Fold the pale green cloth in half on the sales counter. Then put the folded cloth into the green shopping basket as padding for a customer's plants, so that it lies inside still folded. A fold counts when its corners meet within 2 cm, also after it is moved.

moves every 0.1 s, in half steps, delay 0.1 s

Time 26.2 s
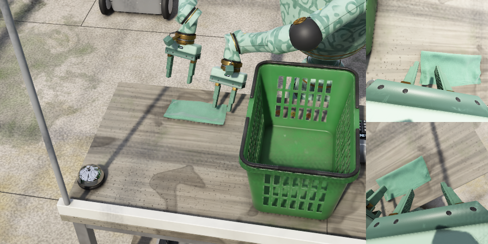C543 R481800628480590462412500547068e498731720 L515811596472581448410496543040e575730582

R518462559 L501508490488506507500e508524499
R518468555 L502510496
R510480535 L502508498
hold
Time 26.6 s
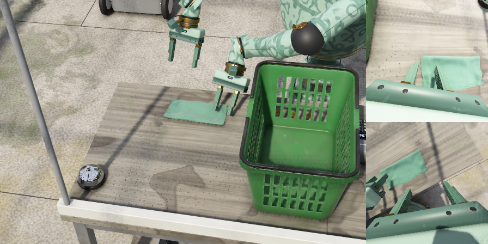C543 R484793639479590462412499547079e497726731 L516813594467576444411496546040e576733582

hold
hold
hold
hold
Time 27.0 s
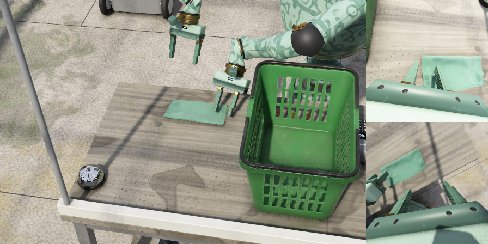C543 R484793640480590462412499547079e497726731 L516813594467576444411496546040e576733582

L500502502
L500510502
L500514502498498500500
L500512502
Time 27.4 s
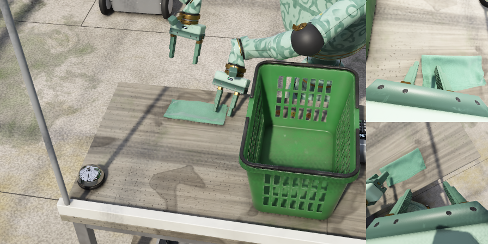C543 R484792640480590462412499547079e497726731 L516814594467576444411496546040e576734582

L500508502
L502508502
L502506500
L502508500
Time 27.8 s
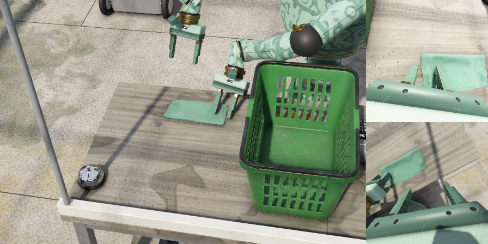C543 R484792640480590462412499547079e497726731 L515816595468575443411496545040e576736584

L502508498
L502508498
L502510498
hold
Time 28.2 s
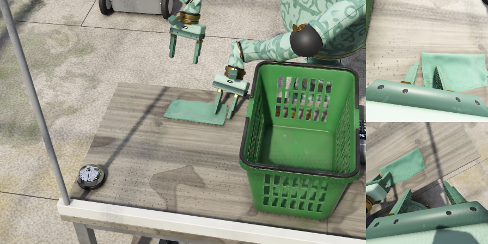C543 R484792640480590462412499547079e497726731 L515817595467575442411496545040e576736584

hold
L502510498502500500495
L500508498
L496508500502500500491
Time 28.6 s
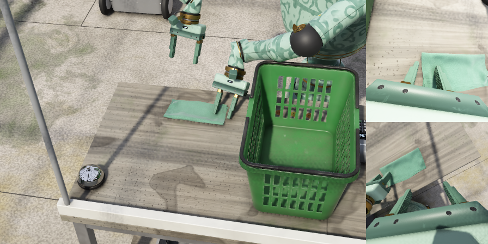C543 R485792640480590462412499547079e497726731 L515817595467575442411496545037e576736584

L492508503
L494508502502500498494
L494506502
L494506502502500498493
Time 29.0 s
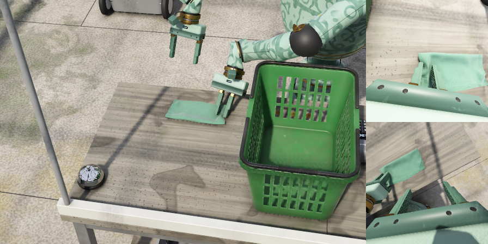C543 R485792640480590462412499547079e497726731 L514817595467575442411496545021e575737585

L492506505
L494508504502500500495
L494506504
L494506504502500498495
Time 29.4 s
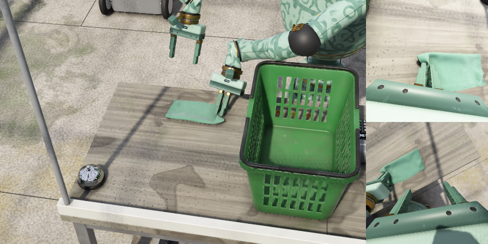C543 R484792640480590462412499547079e497726731 L513817596467575443411496545008e575737586

L494506504
L494508504
hold
hold
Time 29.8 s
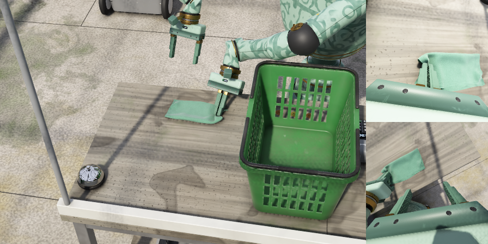C543 R485792640480590462412499547079e497726731 L511817597468575442411496545003e574737588

R500500500
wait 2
L498490502
L492472505
L486454503
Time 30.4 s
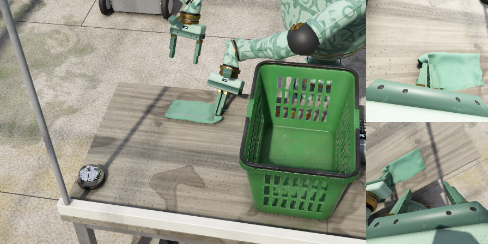C543 R484793640480590462412500547079e497726731 L511815597468576443411496545003e574736587

L488450505
L492468503
hold
hold
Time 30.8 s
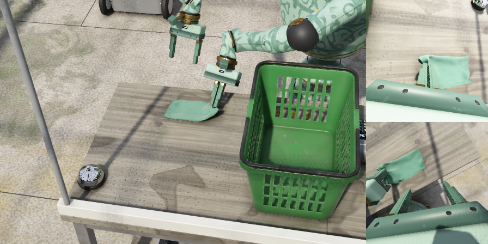C543 R484792640480590462412499547079e497726731 L509808598468576443411496545003e573732586

hold
hold
hold
L496464502500496502500
L492428503502492502500e491454493
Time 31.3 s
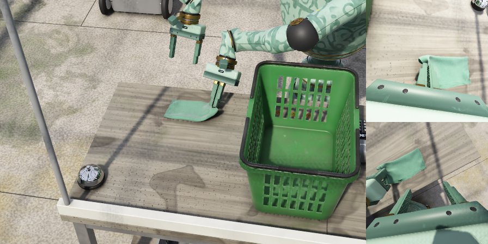C543 R484792640480590462412500547079e497726731 L509807598468576443411496545003e573732586

L490410501504488500500e489440493
L490406501504488500500
L492402501504486500500
L494398500502486502500
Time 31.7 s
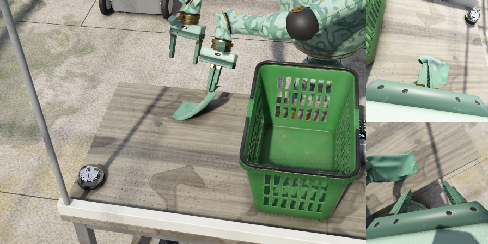C543 R484793640480590462412500547079e497726731 L506788598472577443408494538003e572721585

L498396500502484502500
L502392500504484504500
L506388498504482506500
L508388495505480508500
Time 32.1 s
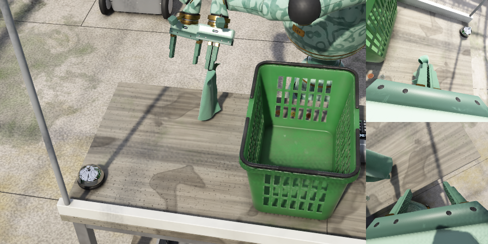C543 R484793640480590462412500547079e497726731 L506766598476578442404491527003e571708584

L512384495503480508500
L514382495503480510500
L517380491505478510500e527398514
L521380485507476512500e537386522
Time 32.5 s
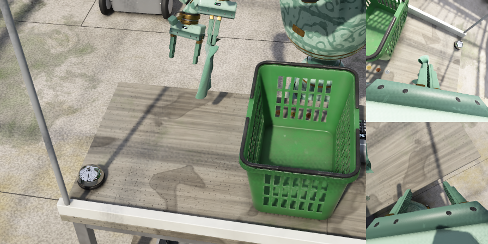C543 R484793640480590462412500547079e497726731 L509742597479578441402484513003e575691584

L526382474507474514500e549390519
L531388460507474516500e559406508
L540404437507474518500e569424487
L549426417509474517500e578444467
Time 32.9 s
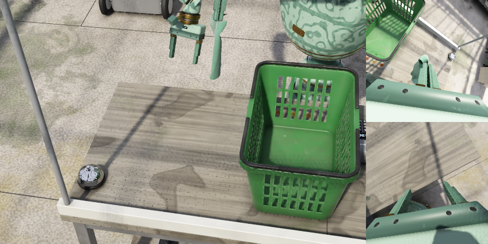C543 R484792640480590462412500547079e497726731 L516716588481579442405471491003e589665586

L551452398511474517500
L553470388513476517500
L551482384513478515500
L551488384513480513500
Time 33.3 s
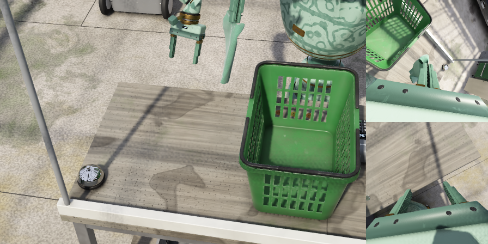C543 R484793640480590462412500547079e497726731 L527708566481582447412462472003e605662573

L548494383513480513500
L548498383513480513500
L548504383513482511500
L548508383515482511500
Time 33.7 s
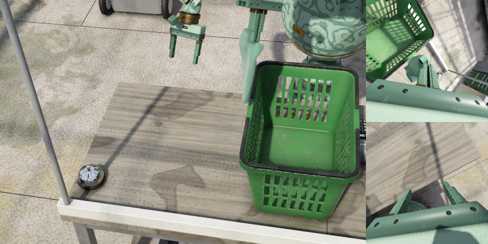C543 R484792640480590462412500547079e497726731 L537708541480586453420458457003e619668561

L547516385515482511500
L545526387515482511500
L543542393515482509500
L540558401514482507500
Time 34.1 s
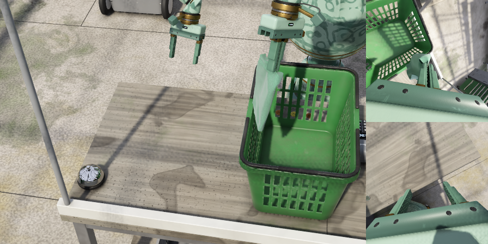C543 R484792640480590462412499547079e497726731 L546714517479590461430458442003e627678553

L531580420512484503500
L524598440512488501500
L515608461512492499500
L508610475512496497500
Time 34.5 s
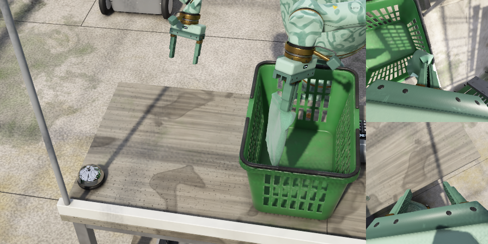C543 R484792640480590462412499547079e497726731 L551733503482593468436464432003e628688549

L503610488512498493500
L502606496510500493500
L500602502510500493500
L502598504510500495500
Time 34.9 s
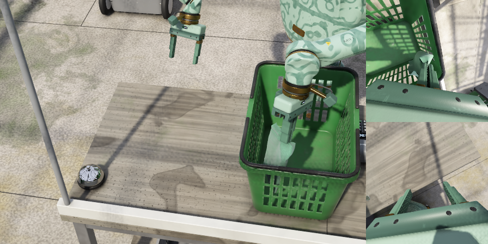C543 R484793640480590462412499547079e497726731 L552756501486596475435472429003e624698547

L505594508510500495500e480532499
L507586514508500495500e484528499
L516574525508500493500e498524498
L524564536508500493500e514522495
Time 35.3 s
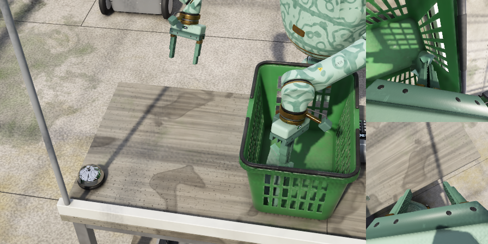C543 R484793640480590462412499547079e497726731 L552773503490598480434479428003e621703547

L531552546508500495500
L531544552510500495500
L534542554510500495500
L534542556508500495500
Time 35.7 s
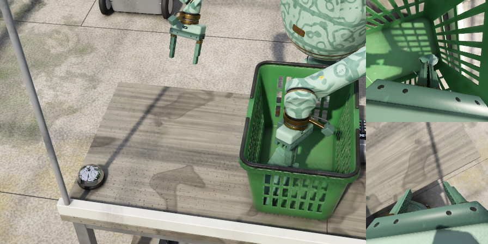C543 R485792640480590462412499547079e497726731 L558784513493599486434485427003e625707546

L534542554508498495500
L533542552508498493500
L533544552508500493500
L531546550508500495500
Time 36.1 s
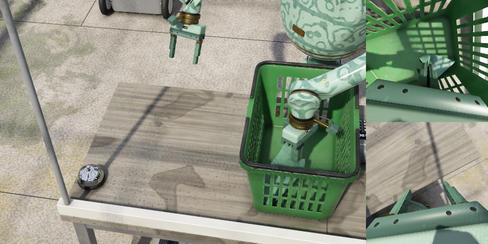C543 R484792640480590462412500547079e497726731 L565793524497600491434491426003e630709545

L529544548506500498500
L529540546506500498500
L529538544506500496500
L527534542506500496500
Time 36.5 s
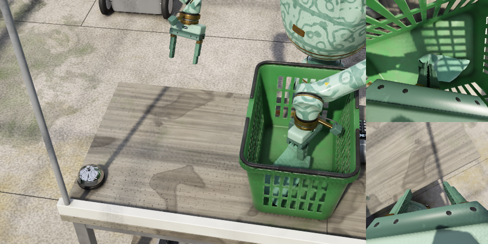C543 R484792640480590462412499547079e497726731 L572804535500600496433497426003e634713545

L523530539
L520524533502500498500
L513514519
L505504508502500500500
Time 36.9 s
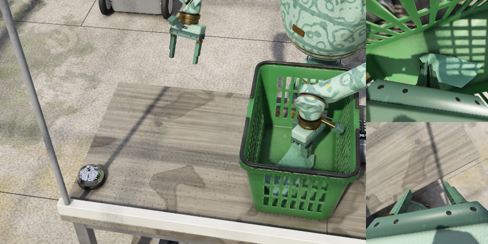C543 R484792640480590462412499547079e497726731 L576809541502600497433499426003e635714545

hold
hold
hold
hold
L499476482498500498500e500484500
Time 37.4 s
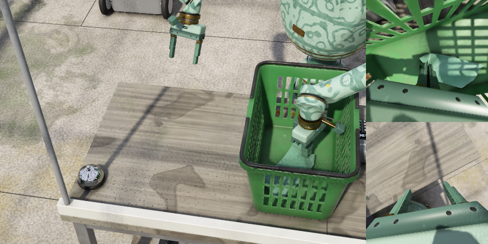C543 R484792640480590462412499547079e497726731 L576809542501600498433499426003e636715545

L494452462494498498500e502472500
L491438450492496497500
L490436447492496495500
L486432443492494495500
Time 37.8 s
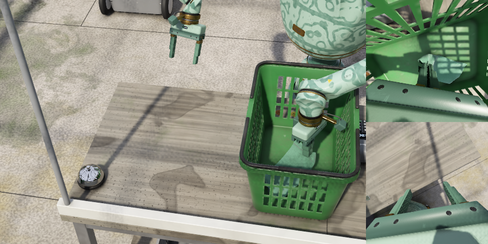C543 R484793640480590462412499547079e497726731 L574798532504600493435497424003e636709545

L486432439490494495500
L486434439488494495500
L484436441488494495500
L484440443488494495500
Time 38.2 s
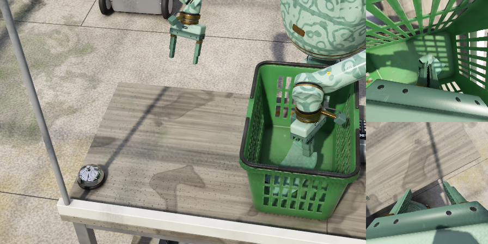C543 R484792640480590462412499547079e497726731 L571784519508599486438493422003e632704545

L486444445489494493500
L489448449489492493500
L489454455492494495500
L489460461492496497500
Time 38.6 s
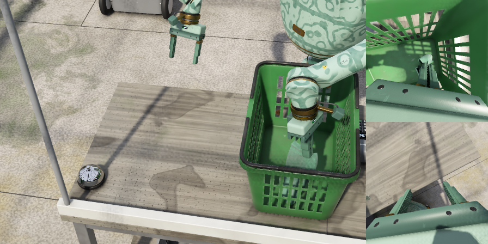C543 R484793640480590462412499547079e497726731 L569773509513597480441491419003e626701546

L492466466494496496500
L495478480
hold
L500500500498500500500
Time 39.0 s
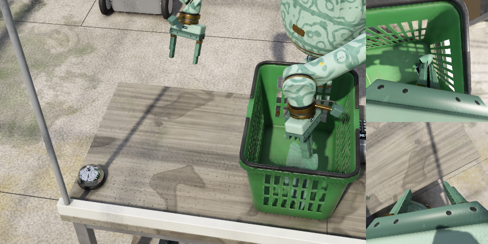C543 R484793640480590462412499547079e497726731 L567768504515596477443490419003e622700547

L502500502
hold
hold
hold
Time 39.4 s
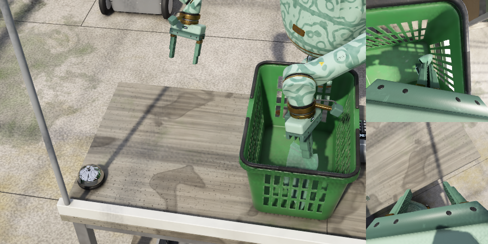C543 R484792640480590462412499547079e497726731 L567768504515596477443489419003e623700547

hold
hold
hold
hold
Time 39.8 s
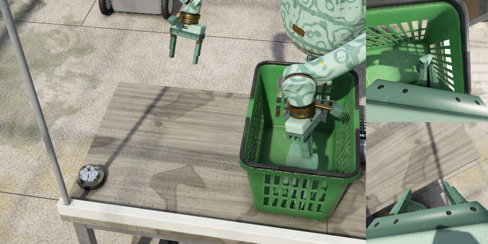C543 R484793640480590462412499547079e497726731 L567768504515596477443489419003e623700547

hold
hold
hold
hold
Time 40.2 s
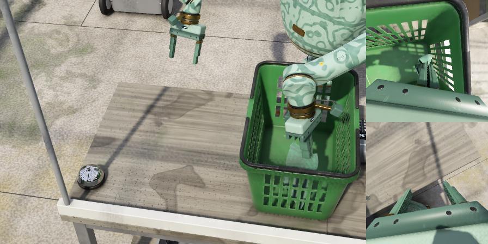C543 R484793640480590462412499547079e497726731 L567768504515596477443489419003e623700547

hold
hold
hold
hold
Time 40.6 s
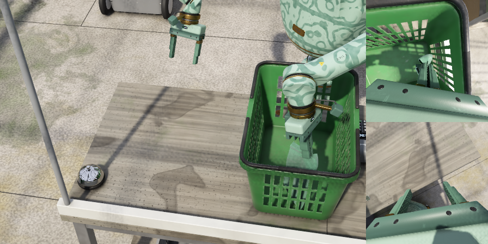C543 R484793640480590462412499547079e497726731 L567768504515596477443489419003e623700547

hold
hold
hold
hold
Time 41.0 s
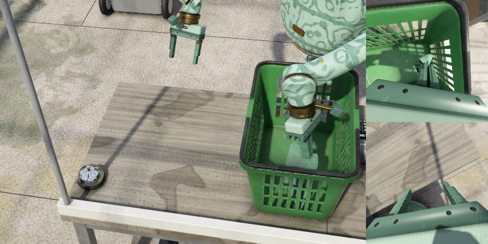C543 R484793640480590462412499547079e497726731 L567768504515596477443489419003e623700547

L506498530504522498500
L512498557506546496500
L517496571506558496500
L517496571508560495500e556492496
